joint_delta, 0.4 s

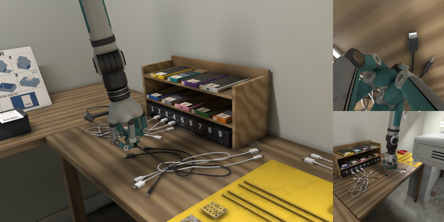R joints -5 46 125 -71 6 64, 479 9 51, 14 -9 -99, 97 20 12, 13, tips 0 -10 131, -21 7 90, 11 17 131, 13 1 116, 10 -10 115. Torso joints 808. Base. Camera 159 -779 459, 45 82 -34, 86 -50 -7

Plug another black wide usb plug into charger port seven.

R508500507463403647487t500505496i501500502m497495497r499494495l502505495
